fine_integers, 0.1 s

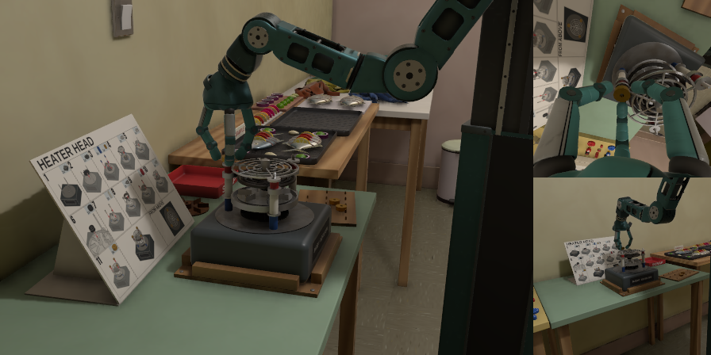R 238 -475 205, 0 0 -100, -16 99 0, 33, tips 0 -25 152, 21 12 152, -22 13 152. Base. Camera 1165 191 517, -81 -51 -30, -53 85 1
23824,-47486,20521,2517,-31301,22,3303,0,-2470,15224,2128,1228,15196,-2181,1259,15216,0,0,0

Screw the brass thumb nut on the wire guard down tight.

23784,-47409,20509,2244,-31321,19,2664,0,-1970,15224,1828,1028,15196,-1781,1059,15216,-12,0,-1
